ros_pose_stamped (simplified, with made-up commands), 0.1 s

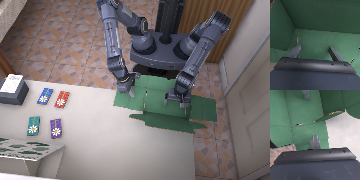R 522 -171 810, 12 41 -91, 99 -14 7, 0. L 530 64 775, 0 0 -100, -4 -100 0, 99. Base. Camera 1166 -135 1790, -57 -2 -82, -12 99 5
right_pose: {position: {x: 0.5219, y: -0.1707, z: 0.8104}, orientation: {x: -0.734, y: -0.644, z: -0.184, w: 0.115}}
right_gripper: {position: 0.0000}
left_pose: {position: {x: 0.5301, y: 0.0644, z: 0.7748}, orientation: {x: -1.000, y: 0.018, z: -0.001, w: 0.000}}
left_gripper: {position: 0.0994}
base: {forward: 0.0000, left: 0.0000, turn_left: 0.000}

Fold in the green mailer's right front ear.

right_pose: {position: {x: 0.4993, y: -0.1846, z: 0.8118}, orientation: {x: -0.810, y: -0.552, z: -0.128, w: 0.148}}
left_pose: {position: {x: 0.5301, y: 0.0647, z: 0.7643}, orientation: {x: -1.000, y: 0.018, z: 0.001, w: -0.001}}
left_gripper: {position: 0.0995}
base: {forward: 0.0000, left: -0.0001, turn_left: 0.000}
